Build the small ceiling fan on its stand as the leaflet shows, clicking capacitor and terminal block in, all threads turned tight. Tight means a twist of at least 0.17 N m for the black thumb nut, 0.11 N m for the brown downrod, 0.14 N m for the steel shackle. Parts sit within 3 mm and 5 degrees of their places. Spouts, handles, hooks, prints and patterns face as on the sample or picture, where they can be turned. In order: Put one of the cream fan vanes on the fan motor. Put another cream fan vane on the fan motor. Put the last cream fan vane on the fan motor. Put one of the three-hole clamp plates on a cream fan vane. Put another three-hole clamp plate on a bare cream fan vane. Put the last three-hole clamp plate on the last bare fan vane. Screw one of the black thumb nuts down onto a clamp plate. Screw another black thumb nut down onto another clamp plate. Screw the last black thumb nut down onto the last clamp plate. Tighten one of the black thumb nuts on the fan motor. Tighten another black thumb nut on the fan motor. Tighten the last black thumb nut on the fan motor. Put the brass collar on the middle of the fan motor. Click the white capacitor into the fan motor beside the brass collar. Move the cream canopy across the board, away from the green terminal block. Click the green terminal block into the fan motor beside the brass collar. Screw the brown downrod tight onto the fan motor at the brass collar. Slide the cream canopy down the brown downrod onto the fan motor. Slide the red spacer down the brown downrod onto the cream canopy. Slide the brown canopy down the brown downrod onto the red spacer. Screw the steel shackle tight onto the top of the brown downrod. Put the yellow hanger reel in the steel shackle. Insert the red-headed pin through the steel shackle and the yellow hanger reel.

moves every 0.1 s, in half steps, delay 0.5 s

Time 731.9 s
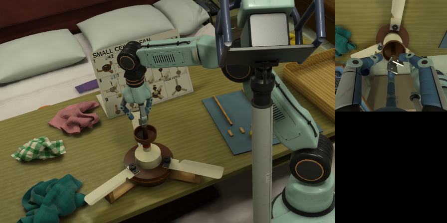C540 R460747538500600500599500485048t500469647i528516646m473516647e541673510

R504500500
R507500499
R510500497
R512500498500498500500
R507500499500486500500
R502500501500472500500
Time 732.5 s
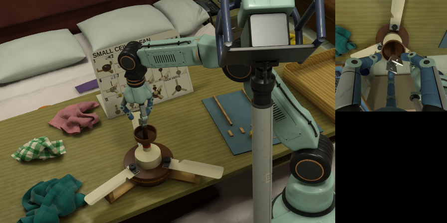C540 R461747538500600500599500485050t500468647i528517646m471516647e541672510

R500500500500450500500
R500500500500428500500
R500500500500406500500
R500500500500392500500
R500500500500384500500
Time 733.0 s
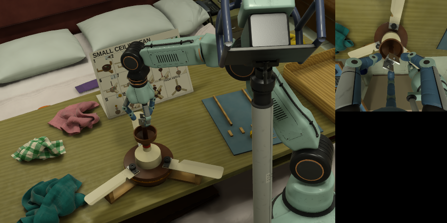C540 R463747537500600500600500496050t500468647i528517646m471516647e543671510

R500500500500382500500
R500500500500384500500
R500500500498382499500
R500500500498382499500
R500500500500382500500
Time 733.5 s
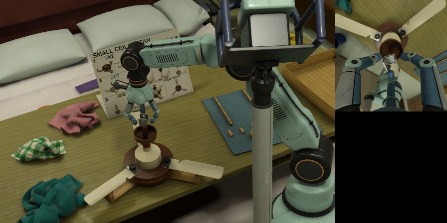C540 R463747537500600500566500575050t500468647i528516646m471516647e543671509

R500500500500380500500
R500500500500380500500
R500500500498382499500
R500500500498384499500
R499500502500384500500
